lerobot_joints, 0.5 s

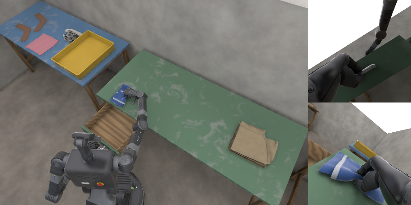R joints 84 13 -48 24 113 -59 -75, 751 -92 825, 21 46 -86, 43 74 51, 6, tips 16 30 125, 21 51 126, 4 51 126, -13 48 122, -28 49 109. L joints -28 19 -6 115 -33 45 45, 310 103 714, 67 -66 -34, -25 24 -94, 0, tips 15 -39 123, 21 -49 125, 5 -45 122, -12 -47 121, -27 -48 108. Torso joints 170. Base. Camera -380 -519 2458, 55 8 -83, 6 -100 -6
{"right_j1.pos": 83.5, "right_j2.pos": 12.6, "right_j3.pos": -48.0, "right_j4.pos": 23.8, "right_j5.pos": 113.3, "right_j6.pos": -59.1, "right_j7.pos": -74.6, "right_grip.pos": 7, "right_thumb_x.pos": 15.5, "right_thumb_y.pos": 29.9, "right_thumb_z.pos": 124.8, "right_index_x.pos": 21.2, "right_index_y.pos": 51.2, "right_index_z.pos": 125.9, "right_middle_x.pos": 3.7, "right_middle_y.pos": 51.3, "right_middle_z.pos": 126.5, "right_ring_x.pos": -12.6, "right_ring_y.pos": 47.9, "right_ring_z.pos": 121.6, "right_little_x.pos": -28.0, "right_little_y.pos": 49.0, "right_little_z.pos": 109.5, "left_j1.pos": -27.7, "left_j2.pos": 19.3, "left_j3.pos": -5.6, "left_j4.pos": 114.8, "left_j5.pos": -32.8, "left_j6.pos": 44.9, "left_j7.pos": 45.2, "left_grip.pos": 0, "left_thumb_x.pos": 15.3, "left_thumb_y.pos": -39.1, "left_thumb_z.pos": 123.1, "left_index_x.pos": 21.4, "left_index_y.pos": -48.7, "left_index_z.pos": 125.0, "left_middle_x.pos": 5.4, "left_middle_y.pos": -45.2, "left_middle_z.pos": 121.5, "left_ring_x.pos": -12.4, "left_ring_y.pos": -47.1, "left_ring_z.pos": 121.4, "left_little_x.pos": -26.5, "left_little_y.pos": -47.6, "left_little_z.pos": 107.7, "t1.pos": 170.3, "forward.pos": 0.0, "left.pos": 0.0, "turn_left.pos": 0.0}

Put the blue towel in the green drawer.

{"right_j1.pos": 86.2, "right_j2.pos": 14.3, "right_j3.pos": -52.9, "right_j4.pos": 27.4, "right_j5.pos": 115.7, "right_j6.pos": -58.4, "right_j7.pos": -69.8, "right_grip.pos": 0, "right_thumb_x.pos": 20.5, "right_thumb_y.pos": 75.4, "right_thumb_z.pos": 101.8, "right_index_x.pos": 18.1, "right_index_y.pos": 24.3, "right_index_z.pos": 112.0, "right_middle_x.pos": 5.0, "right_middle_y.pos": 36.0, "right_middle_z.pos": 118.6, "right_ring_x.pos": -11.5, "right_ring_y.pos": 43.1, "right_ring_z.pos": 119.2, "right_little_x.pos": -27.9, "right_little_y.pos": 49.0, "right_little_z.pos": 109.5, "left_j1.pos": -28.0, "left_j2.pos": 19.5, "left_j3.pos": -5.4, "left_j4.pos": 115.3, "left_j5.pos": -32.8, "left_j6.pos": 44.7, "left_j7.pos": 45.2, "left_grip.pos": 0, "left_thumb_x.pos": 17.4, "left_thumb_y.pos": -70.3, "left_thumb_z.pos": 107.9, "left_index_x.pos": 17.7, "left_index_y.pos": -25.3, "left_index_z.pos": 112.5, "left_middle_x.pos": 4.8, "left_middle_y.pos": -42.5, "left_middle_z.pos": 119.9, "left_ring_x.pos": -12.4, "left_ring_y.pos": -46.9, "left_ring_z.pos": 121.4, "left_little_x.pos": -25.9, "left_little_y.pos": -45.9, "left_little_z.pos": 106.9, "t1.pos": 169.4, "forward.pos": 0.0, "left.pos": -0.2, "turn_left.pos": 0.0}
